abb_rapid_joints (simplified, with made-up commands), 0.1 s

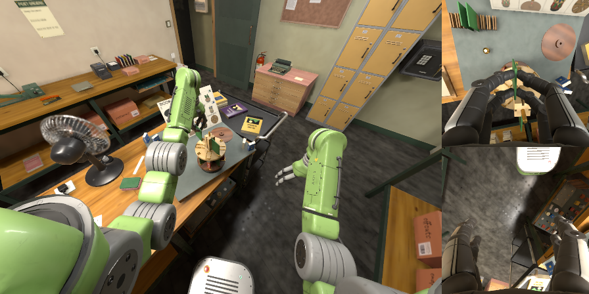R joints 7 -25 97 45 109 160 12, 469 -248 215, 0 0 -100, 0 100 0, 126, tips 18 -74 147, 18 74 147, -18 74 147, -18 -74 147. L joints 3 36 60 20 125 142 -100, 661 231 296, 11 1 -99, 74 -67 8, 0, tips 19 7 146, 18 -7 146, -18 -7 146, -18 7 146. Torso joints 845. Base. Head 10 48. Camera 112 13 790, 66 12 -75, 17 -98 0
T_ROB_R: MoveAbsJ [7.4,-24.7,96.8,45.1,109.3,160.1,11.9], v10, fine, tool0;
T_ROB_R: g_MoveTo 126.1;
T_ROB_R: Set_thumb [18.4,-73.8,146.7];
T_ROB_R: Set_index [18.4,73.7,146.7];
T_ROB_R: Set_middle [-18.4,73.7,146.7];
T_ROB_R: Set_ring [-18.4,-73.7,146.7];
T_ROB_L: MoveAbsJ [3.3,35.5,60.0,20.5,124.8,141.6,-100.3], v10, fine, tool0;
T_ROB_L: g_MoveTo 0.0;
T_ROB_L: Set_thumb [18.8,7.4,145.8];
T_ROB_L: Set_index [18.4,-7.4,146.1];
T_ROB_L: Set_middle [-18.4,-7.4,145.7];
T_ROB_L: Set_ring [-18.4,7.3,145.9];
Set_torso [844.8];
Set_base [0.0,0.0,0.0];
Set_head [10.0,48.1];

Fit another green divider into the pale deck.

T_ROB_L: MoveAbsJ [1.0,35.3,59.3,21.5,124.9,141.6,-98.0], v200, fine, tool0;
T_ROB_L: Set_thumb [18.8,-2.4,141.3];
T_ROB_L: Set_index [18.4,7.4,139.0];
T_ROB_L: Set_middle [-18.4,6.7,138.5];
T_ROB_L: Set_ring [-18.4,-7.8,138.7];
Set_base [0.0,0.1,0.0];
